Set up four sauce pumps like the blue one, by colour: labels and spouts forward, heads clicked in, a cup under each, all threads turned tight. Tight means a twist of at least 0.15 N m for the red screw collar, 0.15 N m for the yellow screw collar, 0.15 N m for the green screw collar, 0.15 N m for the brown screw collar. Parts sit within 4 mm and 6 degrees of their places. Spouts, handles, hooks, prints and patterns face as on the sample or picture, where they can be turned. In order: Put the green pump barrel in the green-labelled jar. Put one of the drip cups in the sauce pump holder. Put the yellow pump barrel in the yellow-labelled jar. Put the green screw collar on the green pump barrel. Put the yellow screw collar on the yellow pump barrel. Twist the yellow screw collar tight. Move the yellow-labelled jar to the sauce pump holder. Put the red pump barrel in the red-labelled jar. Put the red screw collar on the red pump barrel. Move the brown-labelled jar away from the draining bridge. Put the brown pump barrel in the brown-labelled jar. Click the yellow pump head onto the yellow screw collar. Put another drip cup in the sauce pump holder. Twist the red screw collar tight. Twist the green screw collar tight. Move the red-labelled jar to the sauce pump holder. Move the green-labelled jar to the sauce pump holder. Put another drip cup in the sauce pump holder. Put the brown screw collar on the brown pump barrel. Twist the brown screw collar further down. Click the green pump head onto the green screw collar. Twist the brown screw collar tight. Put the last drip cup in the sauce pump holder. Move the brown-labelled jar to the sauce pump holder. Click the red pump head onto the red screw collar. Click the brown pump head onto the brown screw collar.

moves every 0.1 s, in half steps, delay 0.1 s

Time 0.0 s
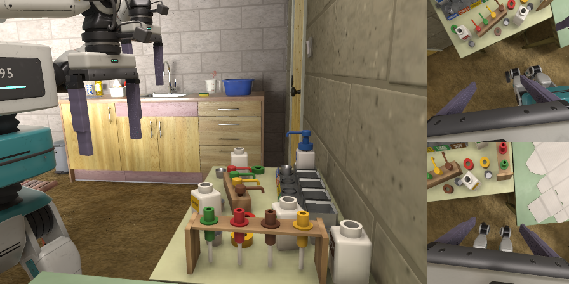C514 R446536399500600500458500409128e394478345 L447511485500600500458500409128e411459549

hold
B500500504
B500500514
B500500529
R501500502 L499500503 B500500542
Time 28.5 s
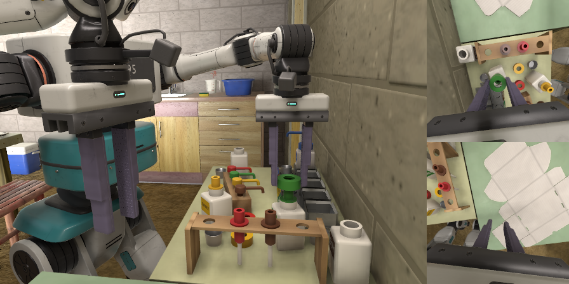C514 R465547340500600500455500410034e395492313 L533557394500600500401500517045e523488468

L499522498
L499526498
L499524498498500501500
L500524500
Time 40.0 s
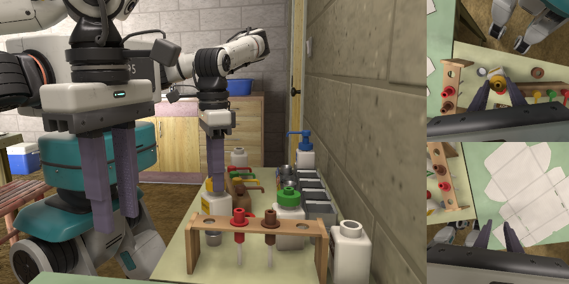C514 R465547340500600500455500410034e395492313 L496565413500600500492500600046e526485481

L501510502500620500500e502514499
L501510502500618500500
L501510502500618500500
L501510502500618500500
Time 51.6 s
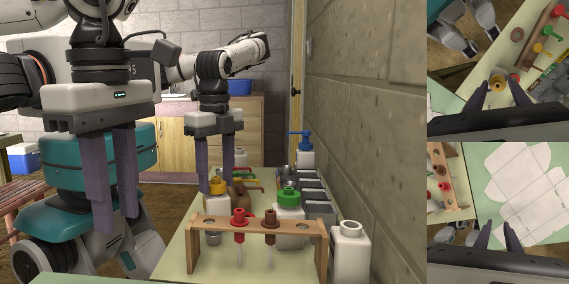C514 R465547340500600500455500410034e395493313 L497566413500600500579500562058e527486481

L500500500500384500500
L500500500502384499500
L500500500502384499500
L500500500500384500500
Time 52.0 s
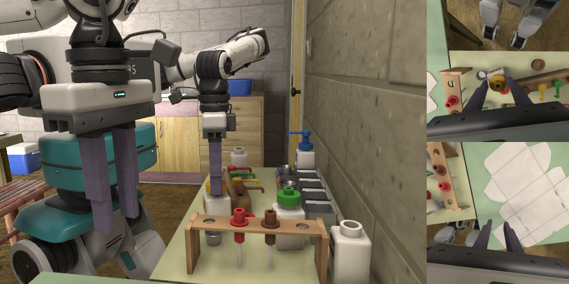C514 R465547340500600500455500410034e395493313 L497566413500600500491500600058e526484481

L500500500500392500480
L500500500500434500500
L500500500500478500500
hold
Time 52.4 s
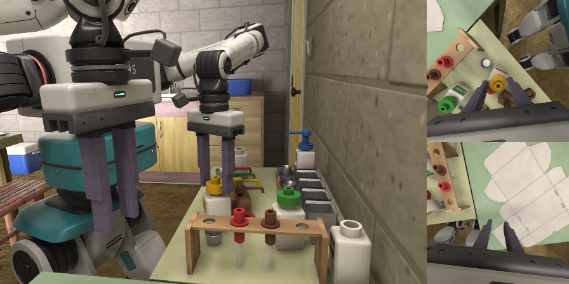C514 R465547340500600500455500410034e395493313 L497566413500600500427500568058e525481481

hold
L500500500500500500500
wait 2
L500502500500550500490
L500504500500598500500e504512499
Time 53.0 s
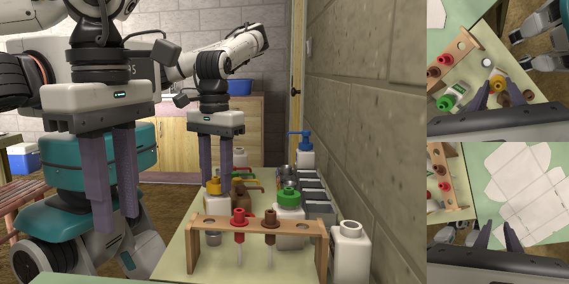C514 R465547340500600500455500410034e395493313 L497566413500600500426500567046e525481481

L500508500500614500500
L500508500500618500500
L500510500500618500500
L498510501500616500500
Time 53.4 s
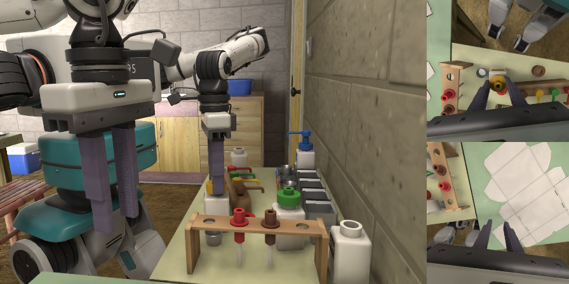C514 R465547340500600500455500410034e395492313 L497566413500600500497500600046e526484481

L498510501500616500500
L500510500500618500500e503512501
L500510500500618500500
L500510500500618500500
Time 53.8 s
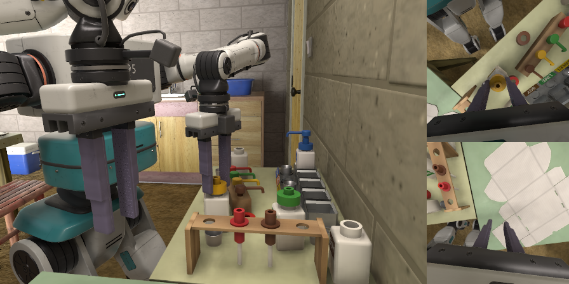C514 R464547340500600500455500410034e395492313 L497566413500600500576500565046e527487481

L500510500500616500500
L501510502500616500500
L501510502500618500500
L501510502500618500500e503512503
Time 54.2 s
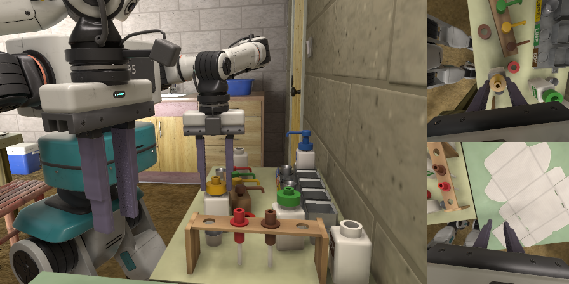C514 R464547340500600500455500410034e395493313 L497566413500600500600500493046e527490481

L500510500500616500500e503510503
L500510500500616500500e503512501
L500510500500618500500e503514501
L501510502500618500500e503514503
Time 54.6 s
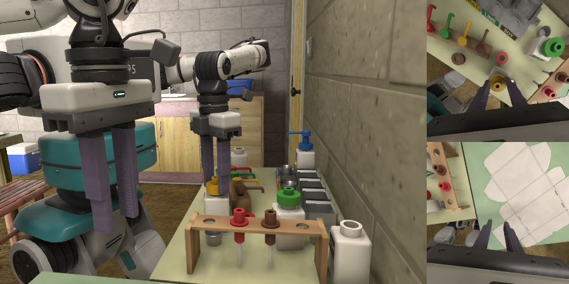C514 R464547340500600500455500410034e395492313 L496566413500600500557500418046e528492481

L501510502500616500500e503514503
L500510500500616500500e499508498
L500510500500618500500
L500510500500618500500
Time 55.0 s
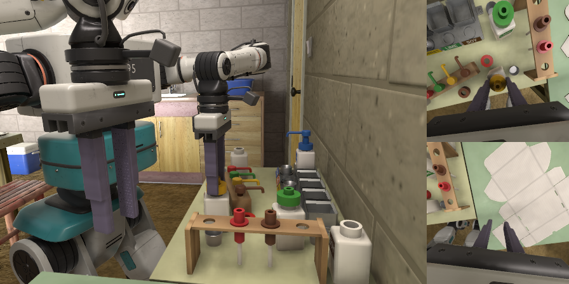C514 R464547340500600500455500410034e395493313 L496566413500600500462500408046e528493481

L500510500500618500500
L500510500500616500500
L500506500500616500500
L500504500500610500512
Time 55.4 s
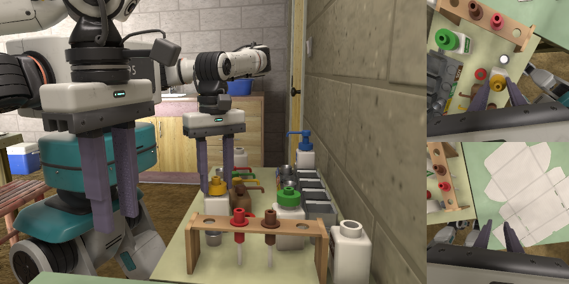C514 R465547340500600500455500410034e395493313 L497566413500600500404500472046e528495481

L500504500500568500500
L500504500500524500500
hold
hold
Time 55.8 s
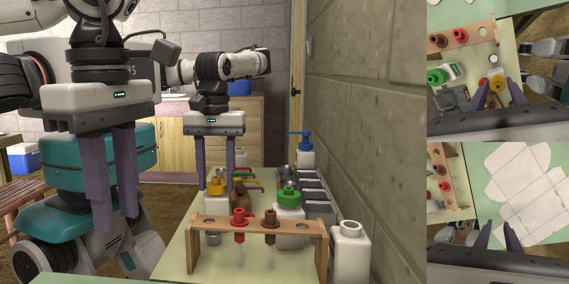C514 R465547340500600500455500410034e395493313 L497567413500600500403500524058e528497481

hold
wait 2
L500498500500450500500e500492500
L500498500500400500500
L500498500500386500500
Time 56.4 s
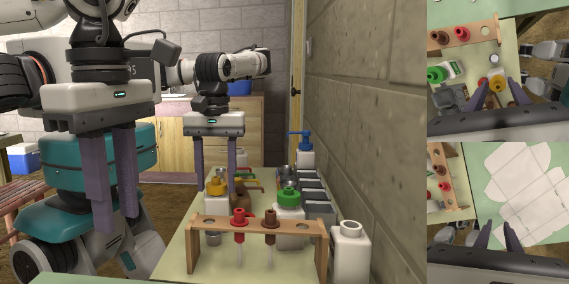C514 R465547340500600500455500410034e395492313 L497567413500600500400500509058e528496481

L500500500500386500500e497486499
L500500500500384500500
L500500500500384500500
L500498500500384500500
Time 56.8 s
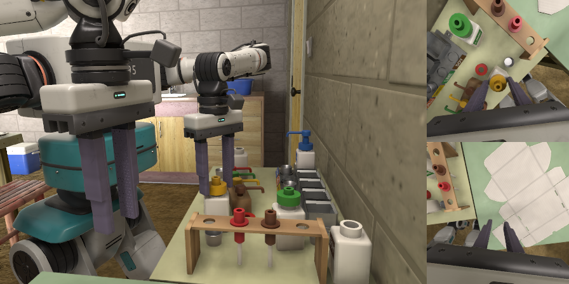C514 R465547340500600500455500410034e395493313 L497567413500600500422500437058e528494481

L500500500501384502500
L499500498500384500500
L500500500500384500500
L500500500500384500500
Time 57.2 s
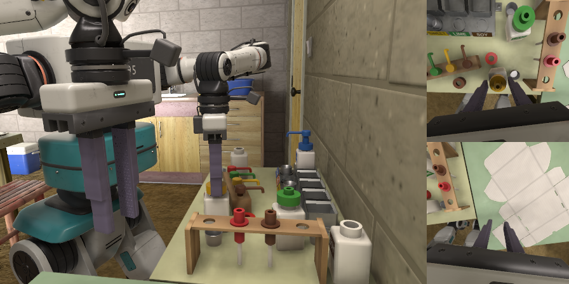C514 R465547340500600500455500410034e395493313 L497566413500600500511500401058e528493481

L500500500500384500500e498484501
L500500500500384500500
L500500500500384500500
L500502500500384500500
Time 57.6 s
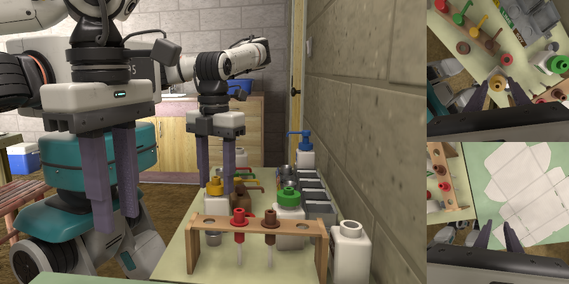C514 R465547340500600500455500410034e395493313 L496566413500600500584500446058e527490481

L500500500500384500500
L500500500500384500500
L500500500500392500481
L500500500500434500500
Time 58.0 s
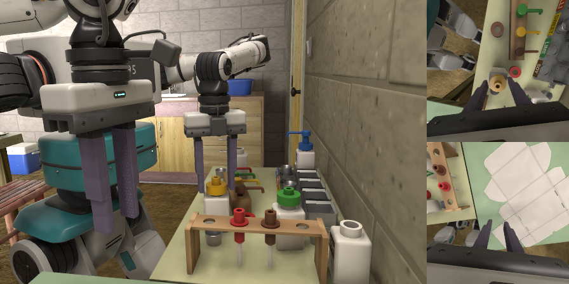C514 R465547340500600500455500410034e395493313 L497567413500600500595500532058e527488481

L500500500500478500500
hold
hold
hold
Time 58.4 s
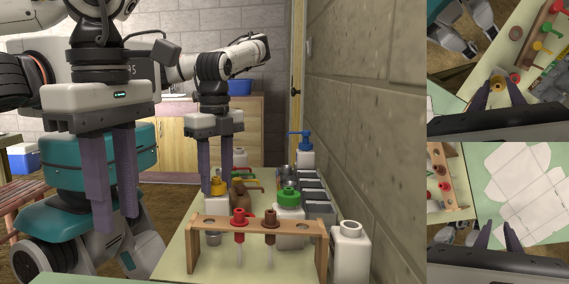C514 R465547340500600500455500410034e395493313 L497567413500600500581500558046e527488481

hold
L500500500500500500490
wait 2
L500502500500542500500e499498498
L500504500500584500500
L500506500500598500500
L500508500500598500500
